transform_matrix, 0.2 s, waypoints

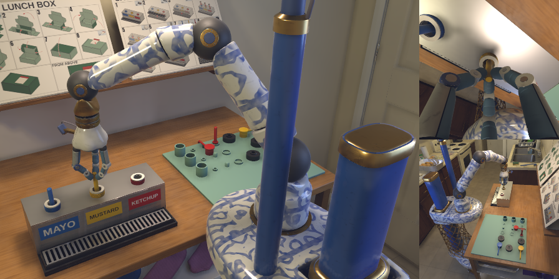R 397 371 176, 0 1 -100, 4 -100 -1, 7, tips 0 -12 146, 10 5 146, -10 5 146. Base. Camera -550 630 790, 73 -49 -47, -54 -84 2
matrix: 0.999 0.045 -0.003 0.397 0.045 -0.999 0.006 0.371 -0.003 -0.006 -1.000 0.176; gripper: 0.007; thumb: 0.000 -0.012 0.146; index: 0.010 0.005 0.146; middle: -0.010 0.005 0.146
base: 0.000 0.000 0.000

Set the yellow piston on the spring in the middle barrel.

matrix: 0.999 0.045 0.001 0.396 0.045 -0.999 0.008 0.371 0.001 -0.008 -1.000 0.171; gripper: 0.000; thumb: 0.000 -0.005 0.142; index: 0.000 -0.001 0.140; middle: 0.001 0.000 0.140
